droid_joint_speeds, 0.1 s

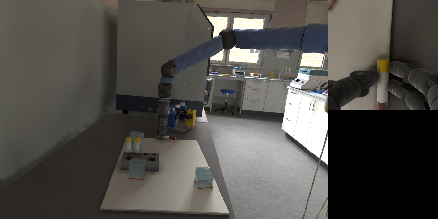R joints 92 46 -120 79 -55 16 -142, 853 -408 27, 1 20 -98, -4 -98 -20, 12, tips 0 -18 176, 15 17 178, -15 17 178. Torso joints 823. Base. Camera 922 786 463, -6 -97 -24, -100 4 7

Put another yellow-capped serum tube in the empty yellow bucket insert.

[0.00, 0.00, 0.00, 0.00, 0.00, 0.00, 0.00, 1.00, 0.000, 0.000, 0.000, 0.000, -0.012, -0.004, 0.000, -0.012, -0.004, 0.000, 0.000, 0.000, 0.00]
